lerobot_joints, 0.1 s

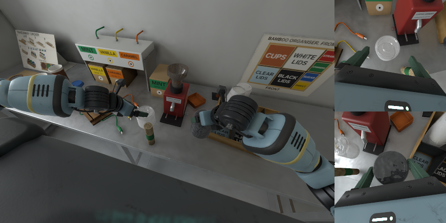R joints 68 24 -62 117 -141 89 45, 475 -30 183, 50 28 -82, 48 -88 0, 91. L joints 111 71 -118 128 -135 44 56, 459 279 160, 59 -23 -77, -36 -93 0, 110. Torso joints 493. Base. Head 17 49. Camera 121 23 594, 63 19 -75, 29 -96 0
{"right_j1.pos": 68.2, "right_j2.pos": 24.5, "right_j3.pos": -62.0, "right_j4.pos": 116.8, "right_j5.pos": -141.2, "right_j6.pos": 88.9, "right_j7.pos": 45.2, "right_grip.pos": 83, "left_j1.pos": 111.0, "left_j2.pos": 71.3, "left_j3.pos": -117.8, "left_j4.pos": 128.5, "left_j5.pos": -134.8, "left_j6.pos": 44.4, "left_j7.pos": 55.9, "left_grip.pos": 100, "t1.pos": 493.0, "forward.pos": 0.0, "left.pos": 0.0, "turn_left.pos": 0.0, "pan.pos": 17.1, "tilt.pos": 48.7}

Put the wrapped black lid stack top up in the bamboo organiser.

{"right_j1.pos": 68.8, "right_j2.pos": 30.4, "right_j3.pos": -57.6, "right_j4.pos": 118.7, "right_j5.pos": -137.8, "right_j6.pos": 90.0, "right_j7.pos": 45.0, "right_grip.pos": 80, "left_j1.pos": 106.3, "left_j2.pos": 72.4, "left_j3.pos": -118.2, "left_j4.pos": 126.9, "left_j5.pos": -140.6, "left_j6.pos": 40.0, "left_j7.pos": 56.2, "left_grip.pos": 100, "t1.pos": 493.0, "forward.pos": 0.0, "left.pos": 0.0, "turn_left.pos": 0.0, "pan.pos": 17.0, "tilt.pos": 48.7}
